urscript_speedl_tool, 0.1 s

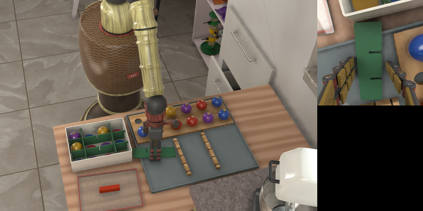R 24 1528 1180, 0 100 0, -8 0 100, 67. Base. Camera 1557, 2 73 68, 100 -3 0

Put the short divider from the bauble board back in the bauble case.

speedl(in_tool([0.000, 0.000, 0.000, 0.00, 0.00, 0.00]), a=5)
rq_move(171)
set_base([0.000, 0.000, 0.00])
